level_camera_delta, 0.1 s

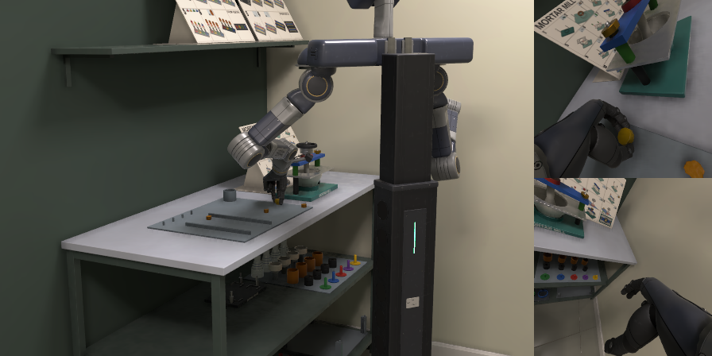R 613 493 2749, 0 100 0, -37 0 93, 84, tips 15 -3 124, 23 96 125, 7 96 125, -10 40 66, -22 39 60. L 38 621 2628, 0 100 -1, 33 0 -95, 24, tips 15 -26 124, 24 -65 125, 6 -65 125, -10 -40 63, -21 -39 57. Base. Camera 644, 0 20 98, 100 1 0

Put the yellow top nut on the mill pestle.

R500500500500500500501t500499500i500501500m500500500r500500500l500500500 L500493500500500500485t501484496i499510497m500508497r500500498l501499498 B500500500
